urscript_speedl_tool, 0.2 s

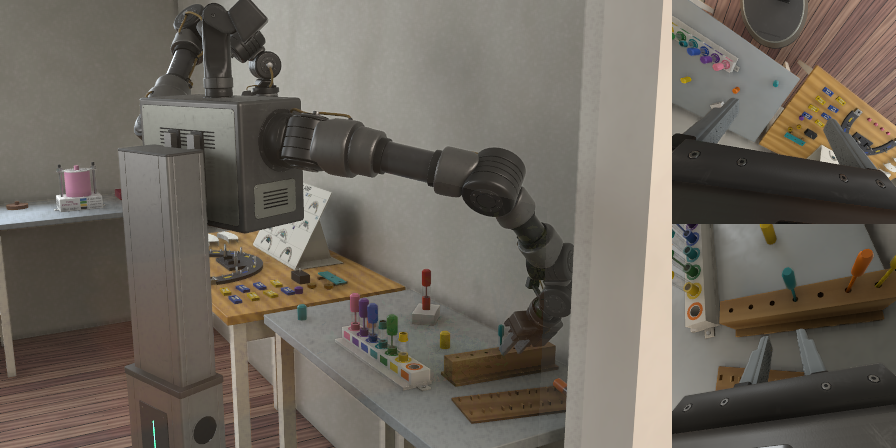R 380 645 1625, -33 77 55, 90 9 43, 33. L -184 233 2049, 0 100 0, -73 0 68, 110. Base. Camera 734, 0 21 98, 100 2 0

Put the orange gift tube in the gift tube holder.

speedl(in_tool([-0.158, 0.157, -0.102, -0.31, -0.47, 0.27]), a=5) # right
rq_move(179) # right
speedl(in_tool([0.000, 0.000, 0.000, 0.00, 0.00, 0.00]), a=5) # left
rq_move(0) # left
set_base([0.000, 0.000, 0.00])
